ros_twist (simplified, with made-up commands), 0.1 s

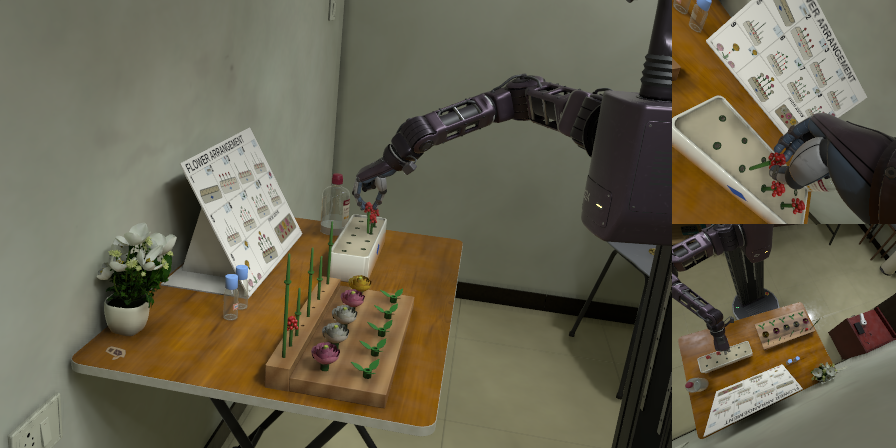R 464 -435 148, -4 -18 -98, 98 -18 -1, 13, tips 12 26 104, 20 53 105, 5 51 106, -9 36 47, -18 35 43. Base. Camera 559 1144 616, -1 -95 -31, -100 -1 7

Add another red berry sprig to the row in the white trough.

twist: {linear: {x: 0.004, y: 0.005, z: -0.015}, angular: {x: 0.00, y: 0.00, z: 0.00}}
gripper: {position: 0.000}
thumb: {thumb_x: 0.000, thumb_y: 0.000, thumb_z: 0.000}
index: {index_x: 0.000, index_y: 0.000, index_z: 0.000}
middle: {middle_x: 0.000, middle_y: 0.000, middle_z: 0.000}
ring: {ring_x: 0.000, ring_y: 0.000, ring_z: 0.000}
little: {little_x: 0.000, little_y: 0.000, little_z: 0.000}
cmd_vel: {linear: {x: 0.000, y: 0.000}, angular: {z: 0.00}}
